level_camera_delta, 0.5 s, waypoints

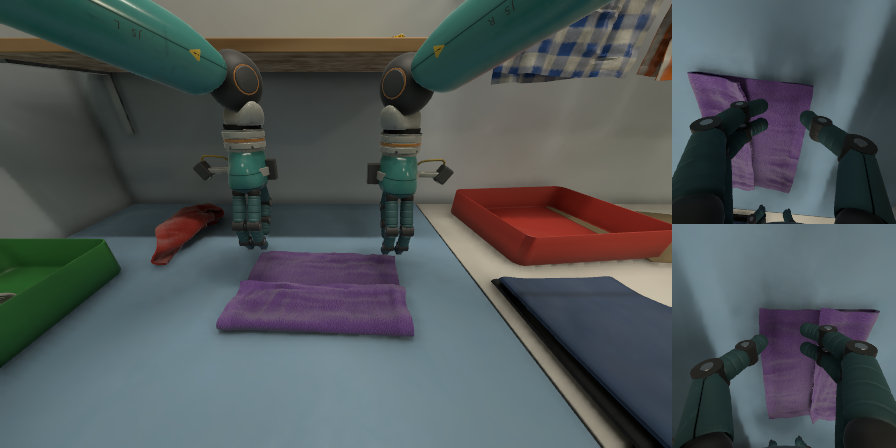R 95 216 340, 0 100 -5, 0 -5 -100, 34, tips 0 -26 145, 12 25 147, -12 25 146. L -136 211 348, 0 100 -5, 0 5 100, 34, tips 0 26 145, 12 -25 146, -12 -25 146. Base. Head 0 29. Camera 288, 0 48 88, 100 0 0

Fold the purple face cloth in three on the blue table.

R501539515500509500501t500499500i500500500m500500500 L502541520501502500501t500501500i500499500m500500500 B500500500 E500500
